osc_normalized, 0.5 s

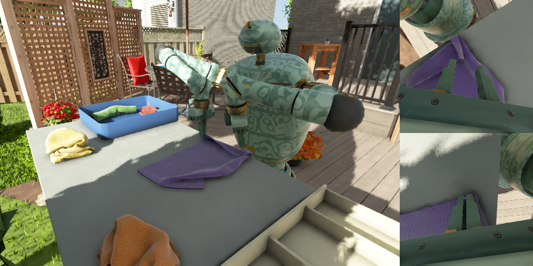R 386 -92 833, 1 10 -100, -100 -9 -2, 3. L 399 138 893, -29 -2 -96, 65 73 -22, 34. Base. Camera 975 620 1232, -58 -72 -39, -78 62 1

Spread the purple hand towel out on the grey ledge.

[0.000, 0.000, 0.000, 0.000, 0.000, 0.000, 0.97, -0.033, -0.045, -0.072, 0.182, 0.139, 0.462, 0.44, 0.000, 0.000, 0.000]
